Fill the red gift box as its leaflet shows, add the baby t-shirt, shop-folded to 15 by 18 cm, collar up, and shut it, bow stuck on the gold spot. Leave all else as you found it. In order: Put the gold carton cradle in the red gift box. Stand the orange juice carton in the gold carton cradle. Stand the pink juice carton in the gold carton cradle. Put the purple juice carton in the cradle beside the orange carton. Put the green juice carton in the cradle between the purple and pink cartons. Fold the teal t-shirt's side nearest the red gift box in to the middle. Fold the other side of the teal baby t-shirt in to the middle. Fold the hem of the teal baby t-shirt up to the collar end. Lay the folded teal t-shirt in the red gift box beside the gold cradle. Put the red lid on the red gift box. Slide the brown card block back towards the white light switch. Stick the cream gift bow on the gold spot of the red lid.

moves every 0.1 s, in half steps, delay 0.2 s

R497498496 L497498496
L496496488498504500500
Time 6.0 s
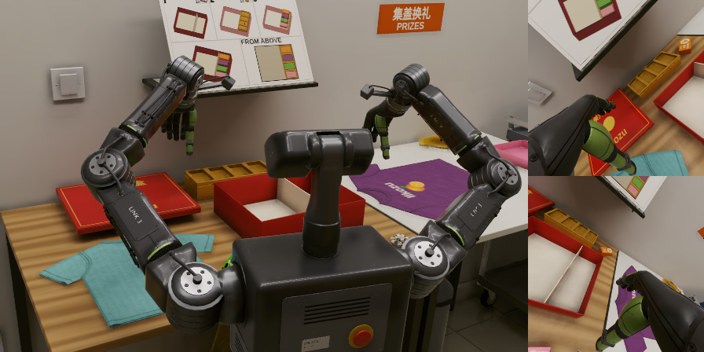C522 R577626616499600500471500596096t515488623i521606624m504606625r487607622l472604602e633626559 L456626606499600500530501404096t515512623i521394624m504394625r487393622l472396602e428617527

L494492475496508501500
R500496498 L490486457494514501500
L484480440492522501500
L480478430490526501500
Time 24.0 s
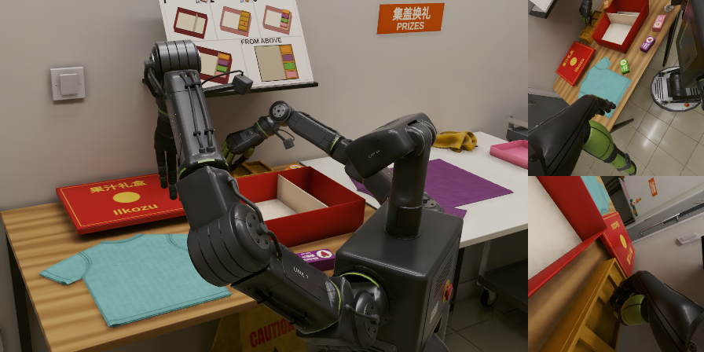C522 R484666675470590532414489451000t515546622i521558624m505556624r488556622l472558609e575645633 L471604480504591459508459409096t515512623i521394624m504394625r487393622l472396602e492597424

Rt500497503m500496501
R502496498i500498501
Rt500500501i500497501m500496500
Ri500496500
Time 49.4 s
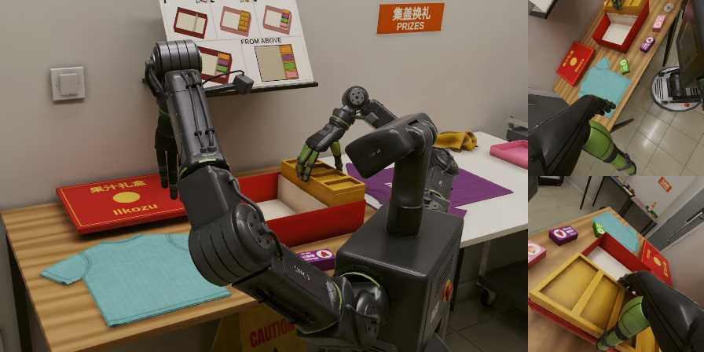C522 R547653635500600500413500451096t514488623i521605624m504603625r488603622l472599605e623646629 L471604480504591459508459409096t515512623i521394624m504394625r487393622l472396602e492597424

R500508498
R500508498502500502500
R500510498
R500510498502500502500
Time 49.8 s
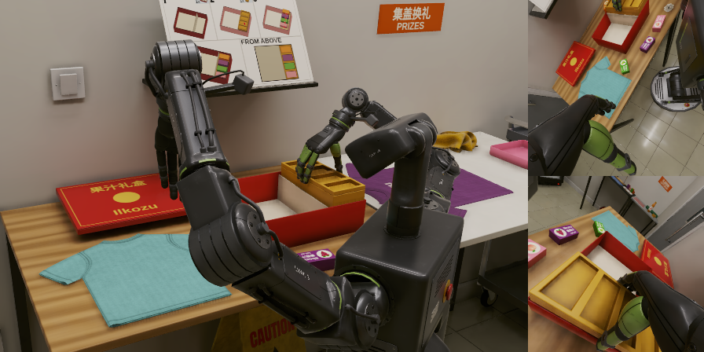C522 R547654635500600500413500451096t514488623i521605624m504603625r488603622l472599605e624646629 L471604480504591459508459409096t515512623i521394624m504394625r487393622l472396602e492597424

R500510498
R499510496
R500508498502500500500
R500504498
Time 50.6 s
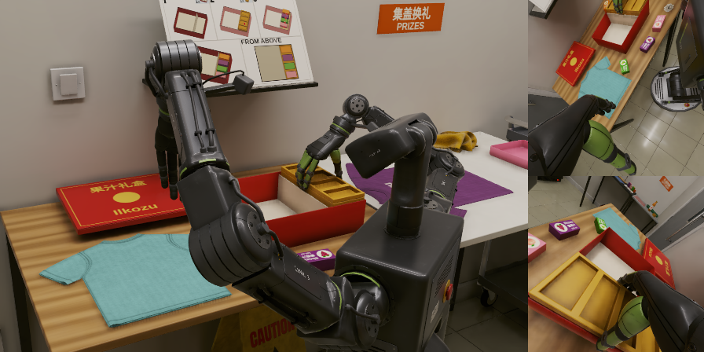C522 R547658635499600503413501451096t514488623i521605624m504603625r488603622l472599605e627647628 L471604480504591459508459409096t515512623i521394624m504394625r487393622l472396602e492597424

Rt500512503r500498500
Rt500508502i499495501m500497500r500499500
Rt500505501i500497501m500498500
R500500498t500502500i500499500m500499500r500500501
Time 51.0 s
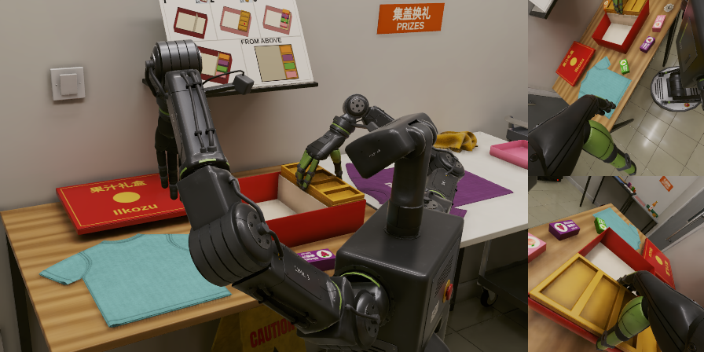C522 R547658635499600503413501451096t515488623i521607624m504603625r488603622l472599605e627647628 L471604480504591459508459409096t515512623i521394624m504394625r487393622l472396602e492597424

Rt500499500i500502499m500501500r500501500
Rt500498499i500504498m500503500r500503499l500503499
Rm500503500
Rt500498499i500501500r500501500l500504498
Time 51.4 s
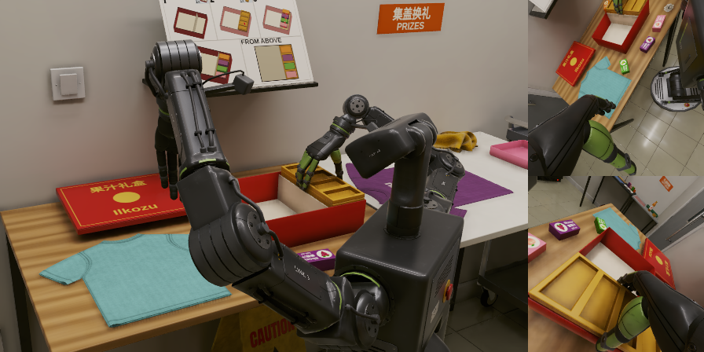C522 R547658635499600503413500451096t515486622i521608623m504605625r488605622l472600605e627647628 L471604480504591459508459409096t515512623i521394624m504394625r487393622l472396602e492597424

R498498500t500496498i500500499m500505498r500504498l500506496
Rm500504498l500506496
Rt500498499i500500499
Ri500501500r500502499l499506496
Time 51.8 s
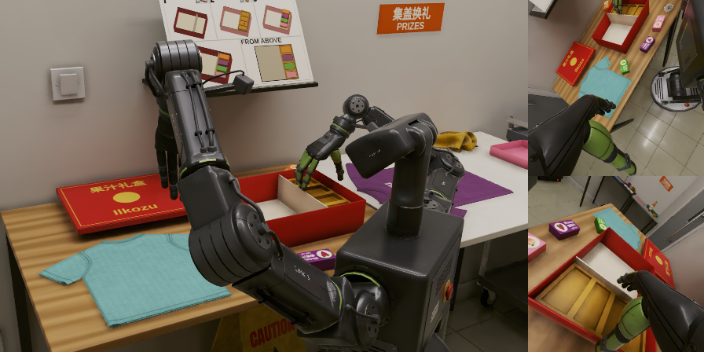C522 R547658635499600503413500451096t515483621i521609622m504610623r488609620l472604602e627647628 L471604480504591459508459409096t515512623i521394624m504394625r487393622l472396602e492597424

R500498498t500501500
Rl499504498
hold
R498496500t500502501i500498501m500498501r500498501l500498501
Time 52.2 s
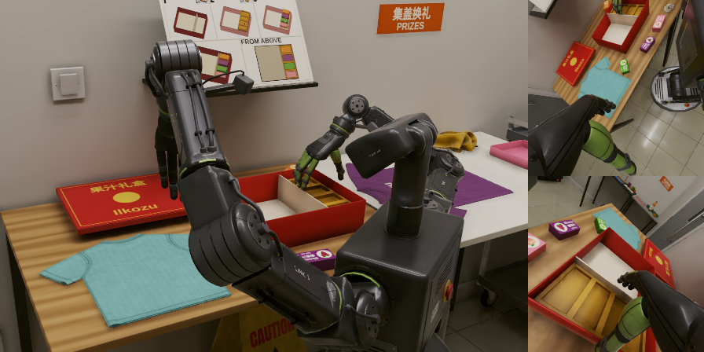C522 R547658635499600503413501451096t515483620i521610622m504611623r488611619l472608600e627647628 L471604480504591459508459409096t515512623i521394624m504394625r487393622l472396602e492597424

R497486505t500503501m500499500
R495474509t500501501i500496502m500496502r500496502l501496503
R493470521500506502500t500503502
R491472534500514502500t500502500i500499500m500499500r500497501l500497502
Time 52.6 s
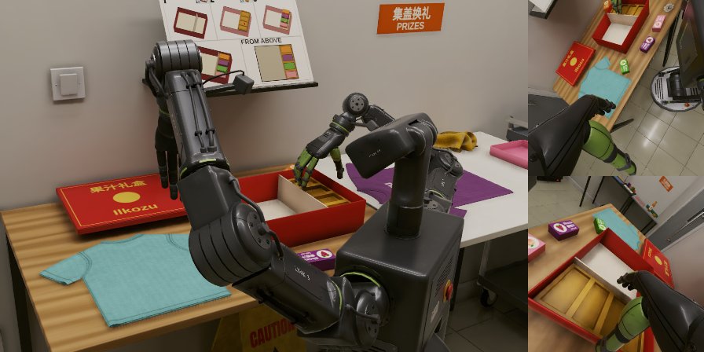C522 R546656636499600502413500451096t515486621i521608623m504609624r488609620l472607601e625647628 L471604480504591459508459409096t515512623i521394624m504394625r487393622l472396602e492597424

R490482544500522502500t500501501i500498501m500497501
R491494550498526502500t500502500i500500501m500499500r500497500l500498501
R491500554498528502500t500506502i500497501m500498501
R492500556500530500500t500504501i500496501m500496500r500497500
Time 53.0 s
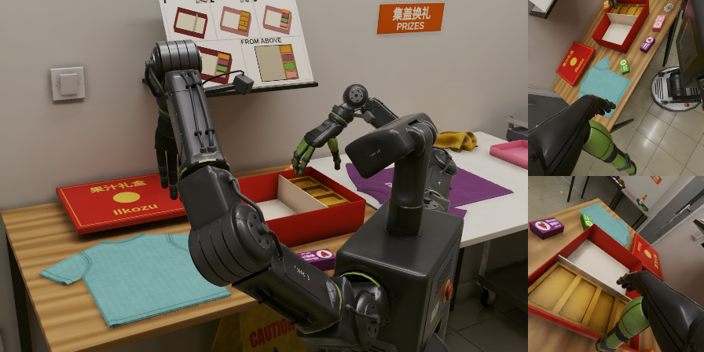C522 R544652645498600502407498464096t515487623i521606624m504606625r488605621l472603603e622646630 L471604480504591459508459409096t515512623i521394624m504394625r487393622l472396602e492597424

R491498554500530502500t500501501i500497501
R491498554500528502500i500499499m500495500r500497500
R493500553500530502500t500504501i500503499m500499500l500498501e496492499
R491500554500530502500t500510502i500502500m500499501r500497500l500497502
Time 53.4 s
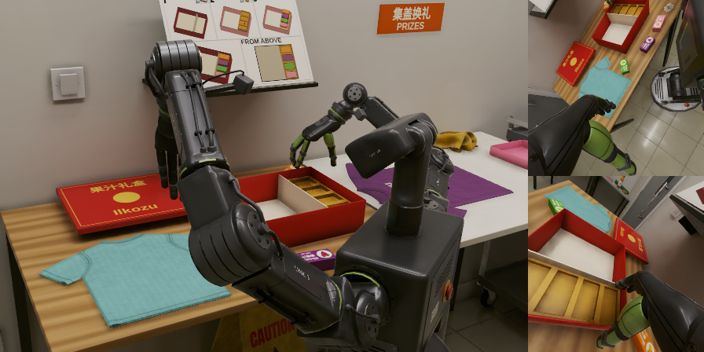C522 R543652657497600501401497485095t515490624i521599626m504602625r488602621l472602603e620646630 L471604480504591459508459409096t515512623i521394624m504394625r487393622l472396602e492597424

R493498553500530502500t500504501i500503499m500498501l500501500
R491500554500528502500t500502500i500500499m500496500r500497500l500497502
R491500554500528502500i500497499
R491502554500528502500t500502500i500499500m500501500r500497500l500496502
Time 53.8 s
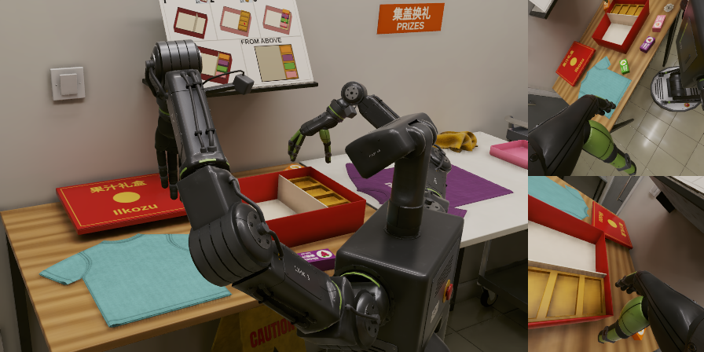C522 R541653667496600501400496505088t515497625i521600626m504600626r488599621l472601604e618644631 L471604480504591459508459409096t515512623i521394624m504394625r487393622l472396602e492597424

R489508552500526502500t500502499i500497500m500498500l500498501
R487514552500522502500t500502500i500498500r500497500l500497501
R485520555502520502500i500496500m500496500
R483524553502518502500t500502500i501500500m500499500r500496500l500497501
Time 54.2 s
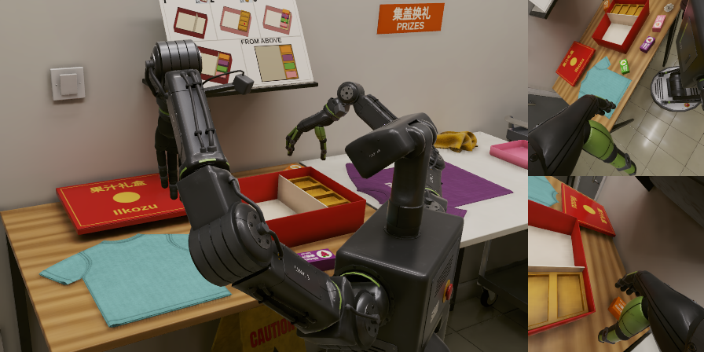C522 R539654679495600501403495525083t515499625i521597626m504598625r488596621l472597606e614644632 L471604480504591459508459409096t515512623i521394624m504394625r487393622l472396602e492597424

R485526553502518502500t500507500i500498500m500499500l500499501
R485526553502518500500t500503500i500496500m500495500r500497500l500498501
R480530547500516498500t500502500
R477532540497512494500t500501500i500496500m500495500r499498500l500498501
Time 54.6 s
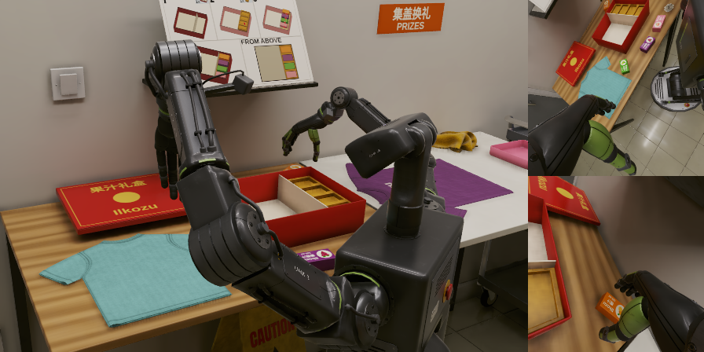C522 R536661693494600502408494539075t515504625i521593626m504594625r488592621l472594608e607644634 L471604480504591459508459409096t515512623i521394624m504394625r487393622l472396602e492597424

R478528529497506492500t500504500i500499500m500501500
R482522519499502492500t500501500i500499500m500499500
R491510507t500503500i500498500m500498500
Rt500498500i500501500m501500500
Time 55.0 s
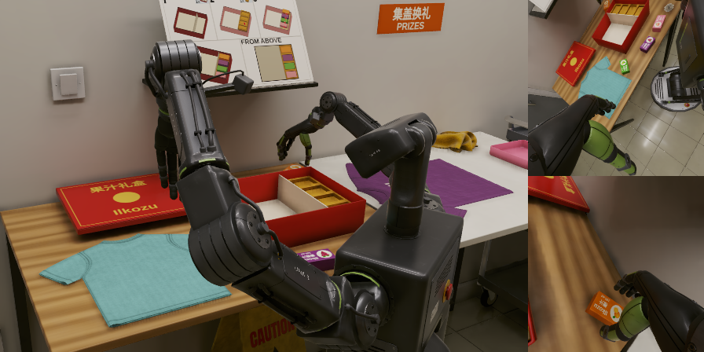C522 R531668700499600500410499544070t515506625i521590626m504591625r487590621l472592608e597643635 L471604480504591459508459409096t515512623i521394624m504394625r487393622l472396602e492597424

Rt500504500i500498500m500499500
R501498496500500500500t500498500i500500499
Ri500501500r500499500
R500502498t500498500i501500500
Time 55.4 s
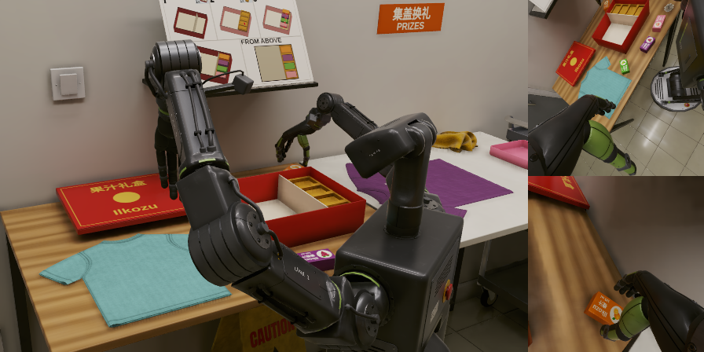C522 R531668700499600500410500544067t515507625i521588625m504590625r487590621l472592608e596643635 L471604480504591459508459409096t515512623i521394624m504394625r487393622l472396602e492597424

R500508498t500498500i500499501r500498500l501498501
R500516498t500503500i500495500m500499500
R500522498t500502500i500497500m500497500r500497500l500497501
R500524498
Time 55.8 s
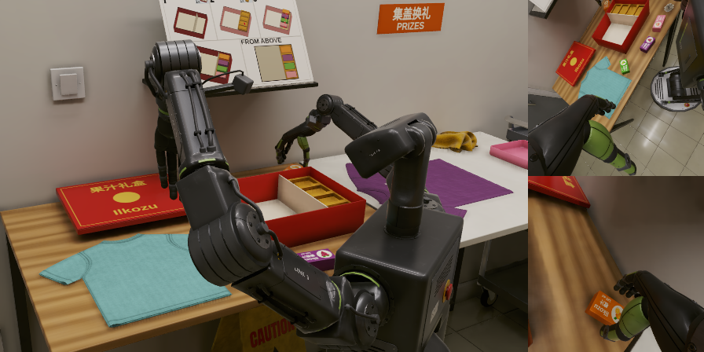C522 R531670700500600500410500544070t515504625i521589626m504589625r487589621l472590609e596644635 L471604480504591459508459409096t515512623i521394624m504394625r487393622l472396602e492597424

R502524498m500499500
R502518498t500506500i500497500m500498500
R500512498t500500499i500499500m500499500
R500504498t500505500i500496500m500497500
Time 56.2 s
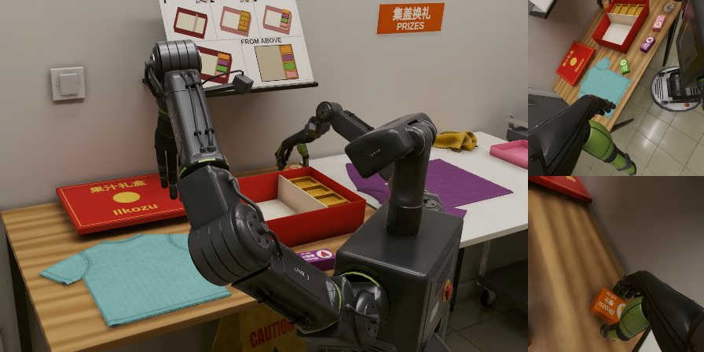C522 R531675700500600500410500544065t515506625i521586626m504587625r487586621l472588610e598646635 L471604480504591459508459409096t515512623i521394624m504394625r487393622l472396602e492597424

R500500498t500499500i500501500m500499500
hold
Rm500501500
hold
hold
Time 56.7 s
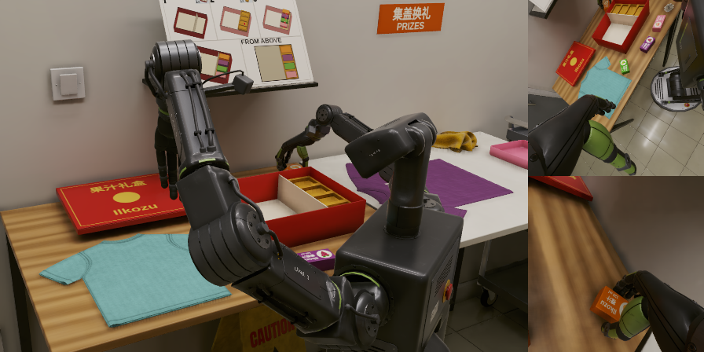C522 R531677700500600500410500544061t515509625i521585626m504585625r487586621l472588610e599647635 L471604480504591459508459409096t515512623i521394624m504394625r487393622l472396602e492597424

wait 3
Rt500511500i500489500m500488500r500488500l500490500
Ri500488500
R501496496t500510500i500488500m500488500r500488500l500491499
Rt500499500i500499500m500500499l500494499
R502496498t500504499i500499499m500501499r500499500
Rt500508498i500498499m500501499
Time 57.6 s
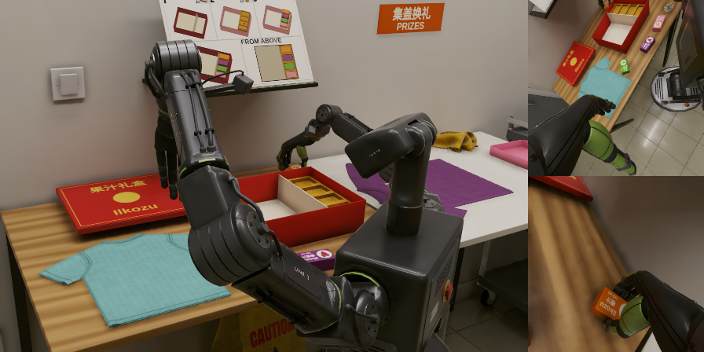C522 R531677700500600500410500544044t515516625i521575626m504575626r487574621l472577609e599647635 L471604480504591459508459409096t515512623i521394624m504394625r487393622l472396602e492597424

Rm500499500r501499500
Rt500508499i499494500m500496500l500497500
hold
R500496498i500494499
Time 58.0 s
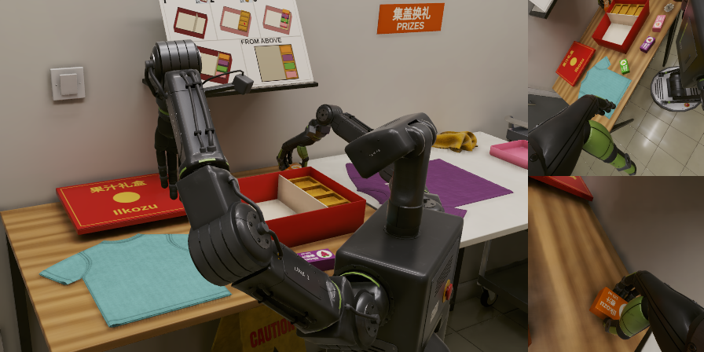C522 R531677700500600500410500544044t515517624i521576625m504576625r487575621l472574609e599647635 L471604480504591459508459409096t515512623i521394624m504394625r487393622l472396602e492597424

Rr500498500
hold
Rt500509499
R500490498
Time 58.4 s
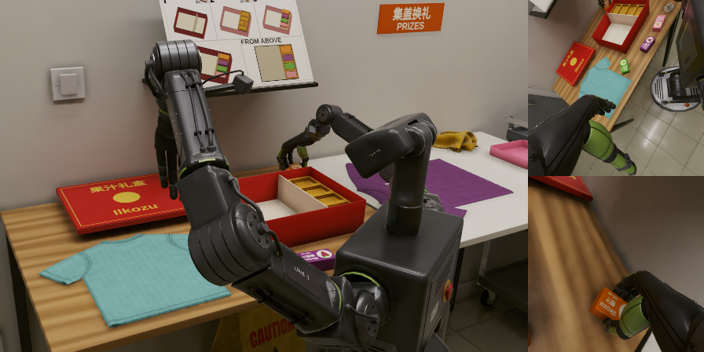C522 R531677700500600500410500544043t515516624i521574625m504574625r488574622l472571609e599647635 L471604480504591459508459409096t515512623i521394624m504394625r487393622l472396602e492597424

R500478498502500502500
R501464494503502506500
R502452488505504509500e528488496
R505446481508508511500
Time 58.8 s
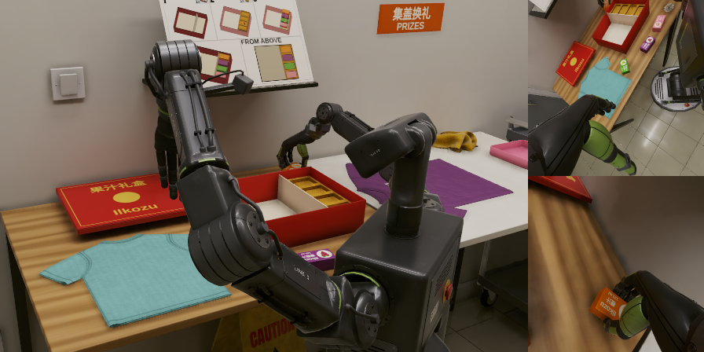C522 R531674700499600501410498545043t515516624i521574625m504574625r488574622l472571609e599647635 L471604480504591459508459409096t515512623i521394624m504394625r487393622l472396602e492597424

R507446475508512513500
R506448471508514515500
R506448469508512515500
R505450467508512515500
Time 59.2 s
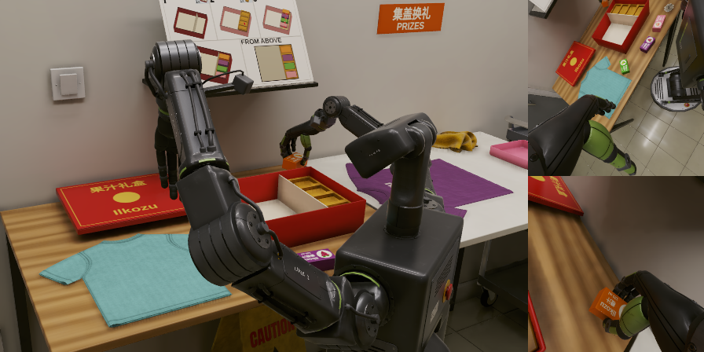C522 R532664697490599506414488550043t515516624i521574625m504574625r488574622l472571609e606645634 L471604480504591459508459409096t515512623i521394624m504394625r487393622l472396602e492597424

R505452465510514513500
R503462461508516511500
R502472455505518507500
R499482450503518504500
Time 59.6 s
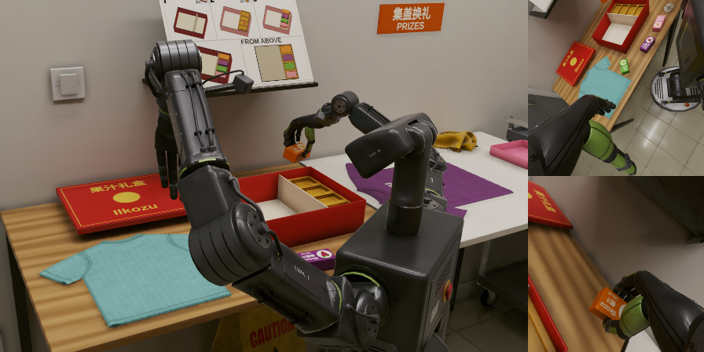C522 R533654690481597515422476557043t515516624i521574625m504574625r488574622l472571609e616646632 L471604480504591459508459409096t515512623i521394624m504394625r487393622l472396602e492597424

R498488444502518502500
R498490444502520502500
R498490444500520502500
R496490444500520500500
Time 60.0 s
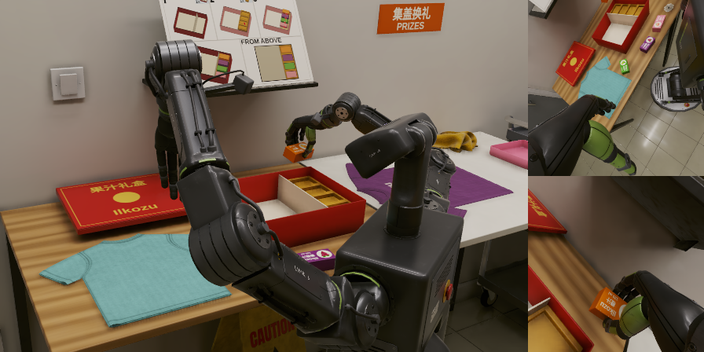C522 R533651679480596520431472567043t515516624i521574625m504574625r488574622l472571609e622646630 L471604480504591459508459409096t515512623i521394624m504394625r487393622l472396602e492597424

R496490442500520500500
R496492442502518500500
R498494446502518502500
R503502449500516500500
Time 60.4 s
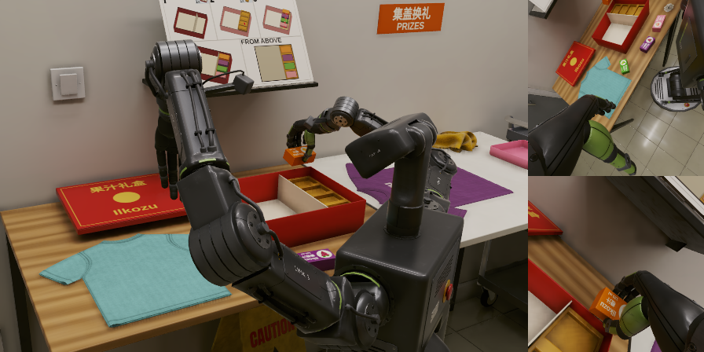C522 R532649666483596524443471577043t515516624i521574625m504574625r488574622l472571609e622646630 L471604480504591459508459409096t515512623i521394624m504394625r487393622l472396602e492597424

R506516453500514500500
R506522459500510500500
R508522471500508500500i500496500r499498499
R505514481
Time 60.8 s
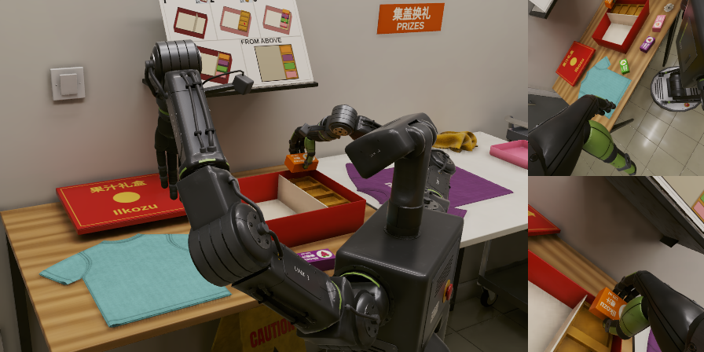C522 R533652656484595526452470583043t515516624i521574625m504574625r488574622l472571609e622646630 L471604480504591459508459409096t515512623i521394624m504394625r487393622l472396602e492597424

hold
R500498498498500498500
hold
hold
